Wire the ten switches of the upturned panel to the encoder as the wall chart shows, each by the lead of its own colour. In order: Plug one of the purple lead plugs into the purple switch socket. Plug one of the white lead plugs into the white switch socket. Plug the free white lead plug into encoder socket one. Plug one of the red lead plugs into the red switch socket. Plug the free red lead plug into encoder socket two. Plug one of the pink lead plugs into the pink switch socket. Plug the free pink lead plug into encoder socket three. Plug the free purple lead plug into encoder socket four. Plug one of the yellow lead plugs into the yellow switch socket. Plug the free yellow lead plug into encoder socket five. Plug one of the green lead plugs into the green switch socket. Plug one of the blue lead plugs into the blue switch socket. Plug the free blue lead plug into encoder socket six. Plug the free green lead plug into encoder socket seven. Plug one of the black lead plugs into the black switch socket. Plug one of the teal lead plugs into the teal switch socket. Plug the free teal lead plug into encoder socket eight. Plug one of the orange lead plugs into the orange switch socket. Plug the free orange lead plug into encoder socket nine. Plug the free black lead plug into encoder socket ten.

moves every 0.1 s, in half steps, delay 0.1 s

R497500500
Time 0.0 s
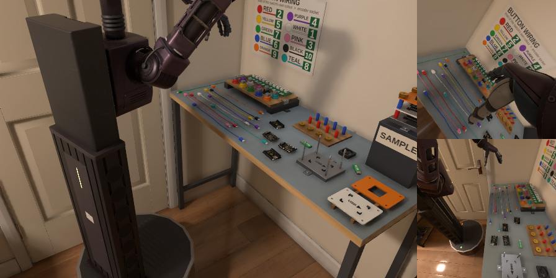C532 R506578562500600500564500577081t513490603i518589604m503590605r489590602l476588586e513521480

R497494500
R497484500e500484500
R497468500e500468500
R497454500e500456500
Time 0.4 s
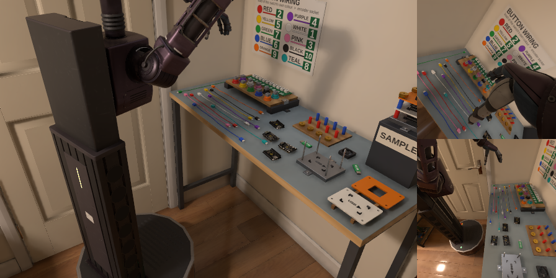C532 R506575562500600500564500577081t513490603i518589604m503590605r489590602l476588586e513521480

R497444500e500454497
R497448500e500454497
R497450500e500454500
R499454502e500456500
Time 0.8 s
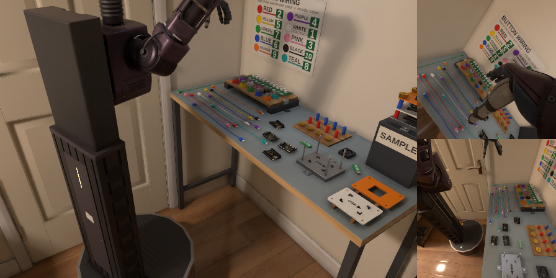C532 R506565562500600500564500577081t513490603i518589604m503590605r489590602l476588586e512511480

R499456502e500456500
R497458500e500456500
R497456500e500456500
R497456500e500458500
